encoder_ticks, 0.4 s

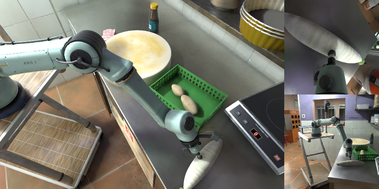R joints -18 76 -17 68 -51 12 46, 1075 -34 845, 56 -27 -79, 20 -87 44, 0. Camera 935 -281 1553, -19 56 -81, 96 28 -4
1845,2917,1859,2818,1468,2187,2574,0

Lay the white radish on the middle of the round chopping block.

1849,2920,1865,2810,1466,2192,2569,0
